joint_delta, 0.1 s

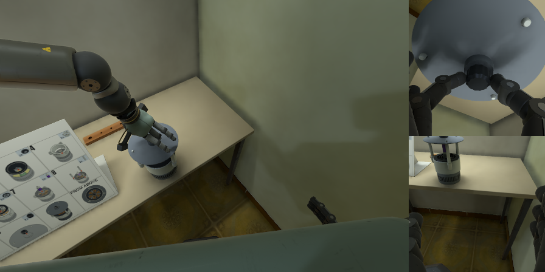R joints -65 -4 53 129 -72 33 86, 180 -277 227, 80 55 -23, 58 -81 10, 126, tips 0 -75 145, 23 74 147, 0 74 147, -23 74 147. L joints 114 35 -125 117 -54 -1 50, 505 138 251, 18 -13 -98, 49 87 -2, 26, tips 0 24 145, 23 -78 145, 0 -20 147, -23 -78 145. Torso joints 896. Base. Camera 123 -8 775, 57 -6 -82, -11 -99 0

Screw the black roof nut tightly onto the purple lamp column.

R501501500499500500500500 L496481507494479496597502t500502500i500500500m500498500r500499499 B500500500
